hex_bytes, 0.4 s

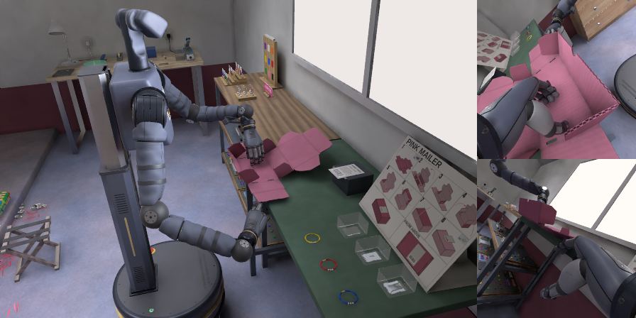R 24 884 1131, 27 64 72, 22 -77 60, 87, tips 16 -4 125, 24 97 126, 6 97 125, -10 40 66, -21 39 60. L 11 804 1480, 0 100 0, -25 0 97, 52, tips 16 -12 124, 21 -82 125, 4 -77 125, -12 -80 122, -28 -82 109. Base. Camera 1601, -3 47 88, 100 6 0

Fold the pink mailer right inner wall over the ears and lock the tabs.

806A316A27FC8637C36047F585D8047FF7B58017FF7B08018008008008008008008008008008008008009C4800800800800800800800800800800800800800800800800800800
